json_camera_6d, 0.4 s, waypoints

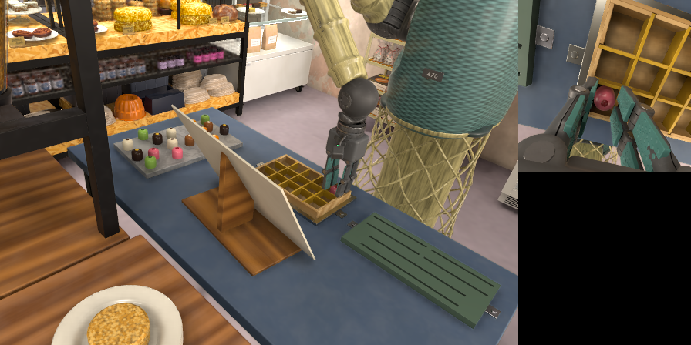R 196 29 989, -10 84 54, -70 -44 56, 29. Camera 586, 10 -84 -54
{"arm": {"position": [0.196, 0.029, 0.989], "rotation": [-0.707, 0.324, -0.629, -0.701, -0.440, 0.562], "gripper": 0.029}}

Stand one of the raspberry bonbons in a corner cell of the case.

{"arm": {"position": [0.196, 0.027, 0.988], "rotation": [-0.707, 0.321, -0.630, -0.700, -0.442, 0.561], "gripper": 0.040}}
